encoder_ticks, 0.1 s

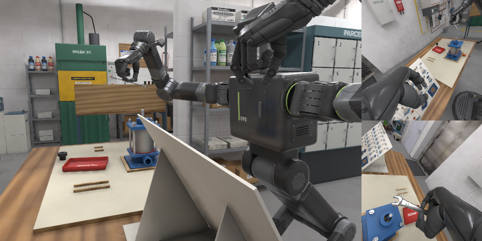R joints 93 61 -42 103 95 -92 8, 457 -284 324, 8 7 -99, 81 57 11, 2, tips 17 34 106, 19 57 108, 7 44 64, -10 42 58, -22 41 53. L joints 109 78 -61 98 125 -95 8, 360 329 344, -22 -31 -93, -82 58 0, 14, tips 15 -32 125, 24 -62 125, 6 -61 125, -10 -40 66, -21 -39 59. Torso joints 246. Base. Camera 693 707 343, -42 -90 -16, -91 42 1
3101,2747,1572,3218,3126,997,2135,2,17,34,106,19,57,108,7,44,64,-10,42,58,-22,41,53,3285,2933,1360,3164,3469,964,2138,14,15,-32,125,24,-62,125,6,-61,125,-10,-40,66,-21,-39,59,246,0,0,2048

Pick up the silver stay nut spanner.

3102,2747,1572,3219,3126,996,2136,0,18,36,104,20,53,106,7,44,64,-11,43,57,-21,41,52,3285,2934,1360,3164,3469,964,2137,15,15,-32,125,24,-62,125,6,-62,125,-10,-40,66,-21,-39,59,246,-6,-49,2034
